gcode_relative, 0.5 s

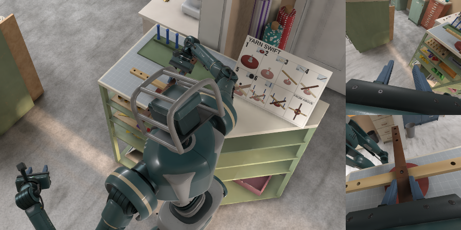R 430 -426 88, -10 76 -64, 99 13 0, 29. L 449 326 225, 64 -52 -56, -64 -77 -1, 46. Base. Camera -410 543 1598, 38 -44 -81, -75 -66 1

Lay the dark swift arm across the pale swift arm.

T1 G91 G1 X-0.8 Y0.5 Z-3.3 A0.0 B0.0 C0.0 S0.0
